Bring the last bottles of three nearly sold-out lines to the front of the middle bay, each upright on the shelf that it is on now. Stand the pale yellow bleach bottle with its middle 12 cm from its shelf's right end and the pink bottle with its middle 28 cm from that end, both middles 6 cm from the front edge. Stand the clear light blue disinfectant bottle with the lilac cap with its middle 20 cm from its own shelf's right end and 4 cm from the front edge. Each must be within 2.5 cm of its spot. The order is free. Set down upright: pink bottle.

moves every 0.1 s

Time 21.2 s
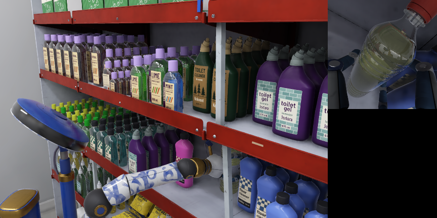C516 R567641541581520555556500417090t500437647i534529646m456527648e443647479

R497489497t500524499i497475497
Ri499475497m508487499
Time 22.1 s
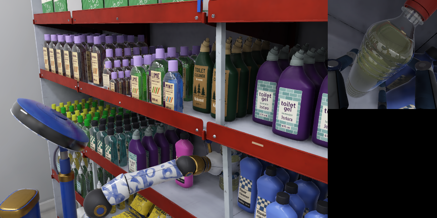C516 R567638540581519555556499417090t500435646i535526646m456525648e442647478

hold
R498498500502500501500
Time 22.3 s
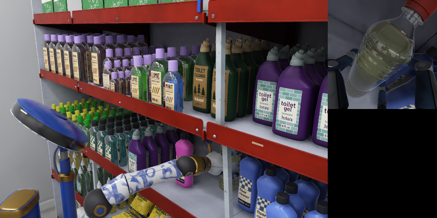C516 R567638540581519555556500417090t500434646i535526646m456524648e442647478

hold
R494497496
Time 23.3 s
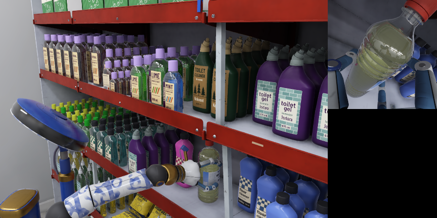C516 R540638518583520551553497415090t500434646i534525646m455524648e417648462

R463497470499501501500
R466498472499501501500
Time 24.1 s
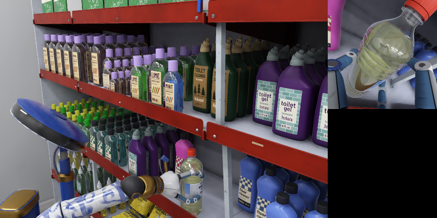C516 R524643505584521549551496414090t500434646i535525647m456524648e399656451

Rt500501500i499500500m499500500
R500503499t500499500i499501500
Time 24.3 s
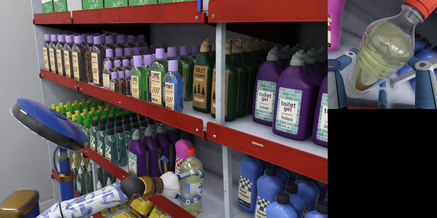C516 R524643505584521549551496414093t500432645i536526647m457525648e399656451

Rt500499500i500501500m496500500
Rt500499500i501500500m496500500
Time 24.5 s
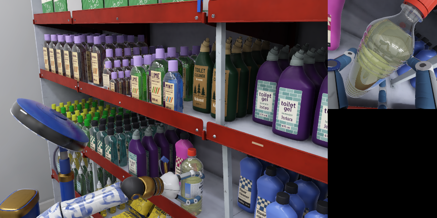C516 R524643505584521549551496414095t500430645i536528647m455526648e399656450

Rt500499500i502500499m495500500
Rt500496500i512504499m490505499
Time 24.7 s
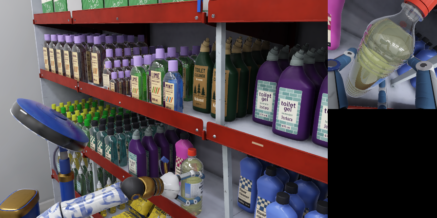C516 R524643505584521549551496414099t500429645i538528647m453526648e399656450

Rt500493501i525510499m484509499
Rt500490501i533513498m483511499
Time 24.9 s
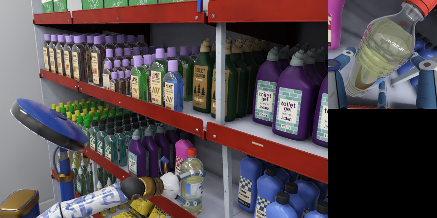C516 R524644505584521549551496414119t500425646i552534647m443531647e398656450

Rt500495501i520507499m489508499
Rt500500501i506502499
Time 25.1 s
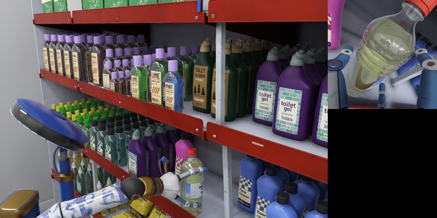C516 R524644505584521549551496414138t500420646i567539646m436537647e398656450

Rt500504501i498498501
Rt500505500
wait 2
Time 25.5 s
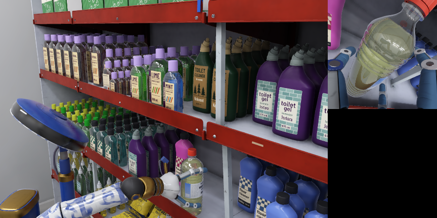C516 R524644505584522549551496414133t500426647i565537647m435537646e399656450

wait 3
R501500500
hold
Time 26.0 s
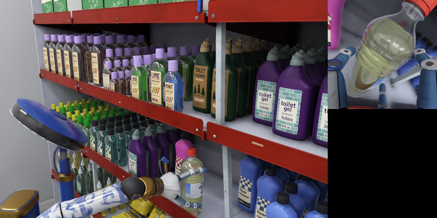C516 R524644505584522549551496414133t500426647i565537647m435537646e399656450

hold
hold
R492494497t500494500i505503500m495503500
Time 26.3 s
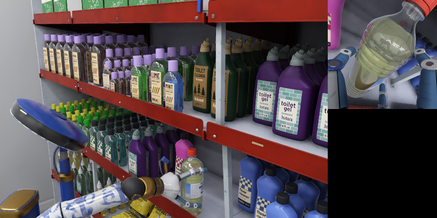C516 R524644505584522549551496414133t500426647i565537647m435537646e399656450

R484488493t500492500i506504500m494504500
R477484489e486508495
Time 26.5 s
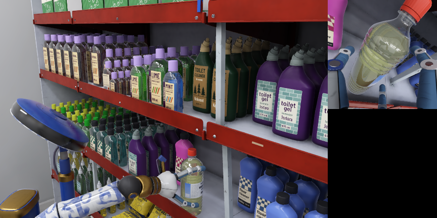C516 R520641503584521549551496414142t500421647i569540647m431540646e396657450

R473483490i502501500m498501500e486511489
R466488500501498501500e486514482
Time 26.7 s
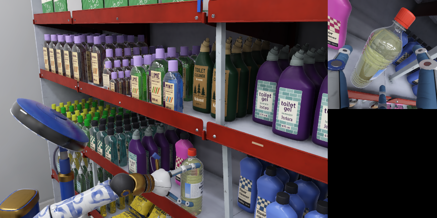C516 R514638501584521549551496414142t500418647i571541647m429541646e393660448

R462495513501495501500e486516482
R463499525501493500500e488513488
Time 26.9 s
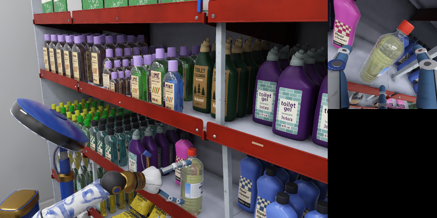C516 R506636503583521552554497416142t500418647i571541647m429541646e390663444

R470501535502492500500e494507494
R482502543502491501500
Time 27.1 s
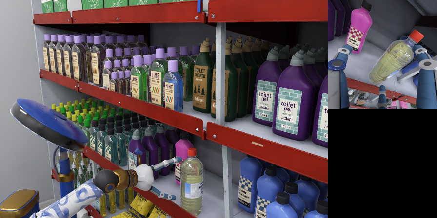C516 R499637511580520557558497419142t500418647i571541647m429541646e388665443

R493501547502491501500
R500502546502492500500
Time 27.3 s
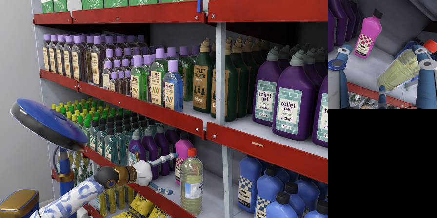C516 R497637521576520562563499423142t500418647i571541647m429541646e390663444

R502502539502494500500
R503501529501496500500
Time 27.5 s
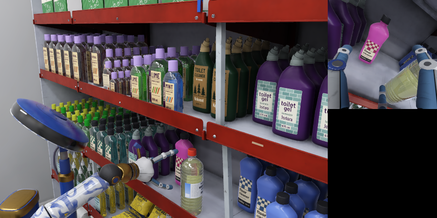C516 R497638530573520565567500426142t500418647i571541647m429541646e393660446

R502500519501497500500
R501500509
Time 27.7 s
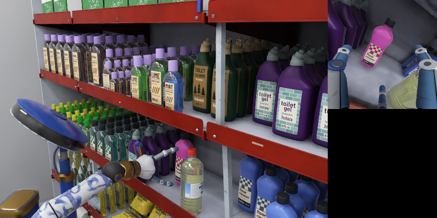C516 R498638535572519567568500427142t500418647i571541647m429541646e395659447

hold
hold
hold
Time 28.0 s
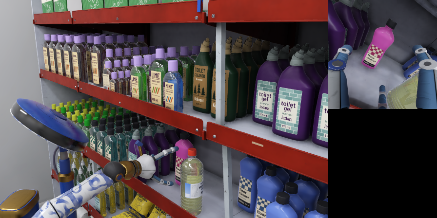C516 R498638535571519568569501427142t500418647i571541647m429541646e396659447

R506503507500501500500t500505500i496498500m504498500
R513506516500502500500t500506502i493496503m508495503
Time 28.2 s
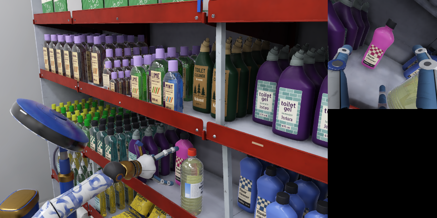C516 R499638536572519567568501427142t500419647i570540647m430540646e396658448

R521510525500504500500t500502500i499499500m502499500
R524510530500504500500t500503501i496498502m504497502e518486524
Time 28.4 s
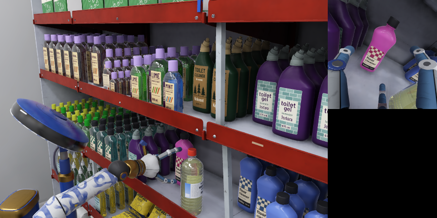C516 R503640542573519565566501425137t500423648i566538648m434538648e398655454

R525509529500503500500t500511502i486492503m514492503e521487521
R524507525500502499500t500500499i501500500m501500500e520489520
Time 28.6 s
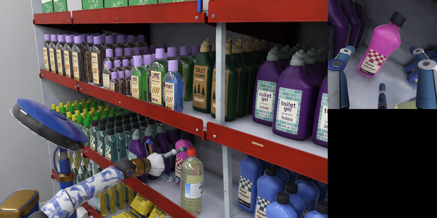C516 R509642548575520563564501424131t500425648i564537649m437536649e403652458

R523506522t500506502i491495502m509495502e520490519
R523505519t500494498i507504497m492505497
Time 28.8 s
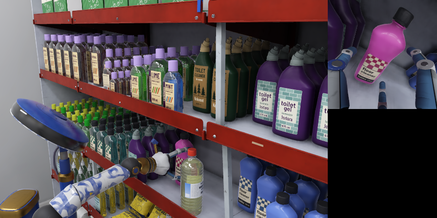C516 R514643553576519563564500423127t500427648i562536650m440535649e407650463

R520504515i505503497
R514502511
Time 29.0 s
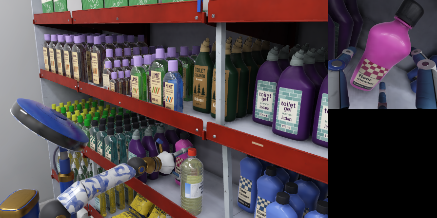C516 R518644557576519563564500423131t500425648i563536648m437536648e412649466

R507501506
R502500502
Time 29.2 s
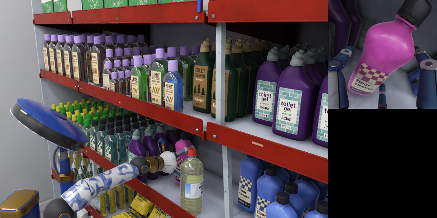C516 R520645558576519563564500423137t500423647i566538647m434538647e413648467

hold
hold
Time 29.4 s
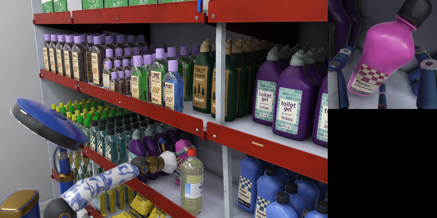C516 R520644558576519563564500423138t500423647i567538647m434538647e414648467

Rt500504500i498499500m502499500
Rt500510500i493496500m507496500
Rt500512500i490494500m510494500
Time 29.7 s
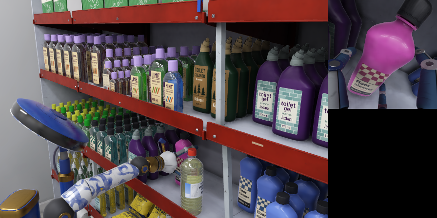C516 R520644558576519563564500423127t500430647i562536647m438536647e413648467

Rt500509500i490494500m509494500
Rt500506500i490494500m509495500
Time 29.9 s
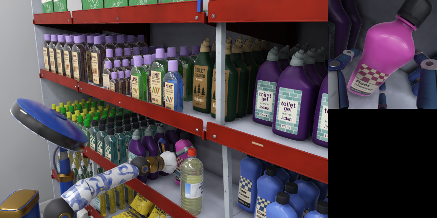C516 R520644558576519563564500423114t500435647i556532647m443533647e413648467

Rt500504500i490494500m510494500
Rt500504500i490494500m510494500
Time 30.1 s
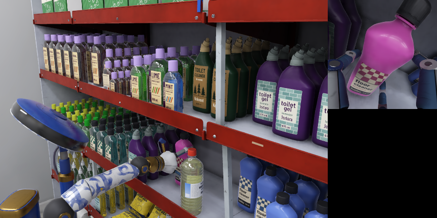C516 R520645558576519563564500423105t500438647i551529647m448531647e413648467

Rt500506500i490494500m510494500
Rt500508500i490494500m510493500
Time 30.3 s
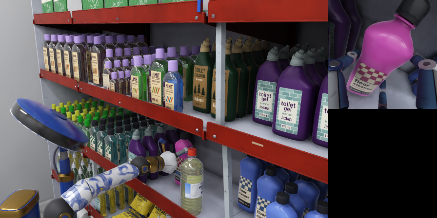C516 R520644558576519563564500423098t500439647i546527647m452529647e413648467

Rt500496500i490494500m510493500
Ri490493500m509493500
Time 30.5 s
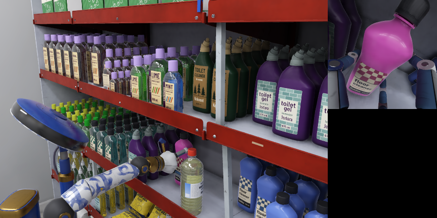C516 R520645558576519563564500423093t500438647i542525647m456528647e414648467

Ri490493500m509493500
Ri490493500m509493500
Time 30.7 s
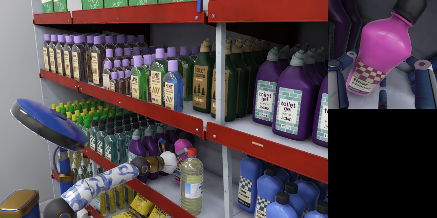C516 R520644558576519563564500423088t500435647i537522647m460525647e413648467

Ri491494500m509493500
Ri495496500m510492500
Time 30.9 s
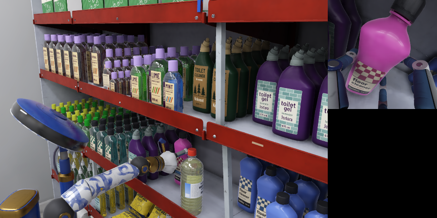C516 R520644558576519563564500423083t500433647i532520647m463523647e413648467

Rt500506500i499498499m503496499
Rt500515500i493495497m506495498
